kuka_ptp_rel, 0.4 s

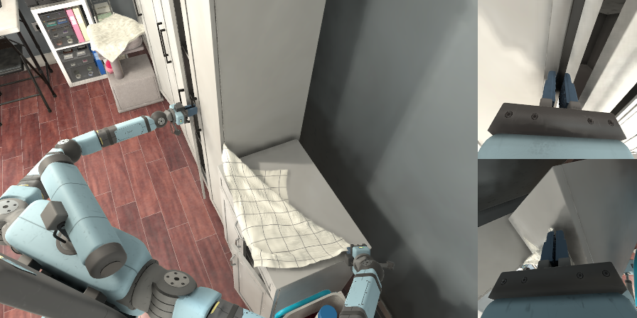R joints 49 94 -76 85 142 -34 22, 511 -730 918, 64 31 -70, -63 -31 -71, 2. L joints 66 24 -74 62 -85 3 -27, 883 119 983, 79 -59 -13, 60 80 0, 10. Torso joints 288. Camera -128 -565 2162, 55 25 -79, 40 -92 -1

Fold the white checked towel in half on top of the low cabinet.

R: PTP_REL {A1 0.01, A2 0.07, A3 -0.32, A4 -0.32, A5 1.15, A6 -0.13, A7 -1.09}
R: GRIP(0.0)
L: PTP_REL {A1 9.54, A2 0.11, A3 -18.61, A4 2.31, A5 16.69, A6 -9.50, A7 -1.98}
L: GRIP(5.2)
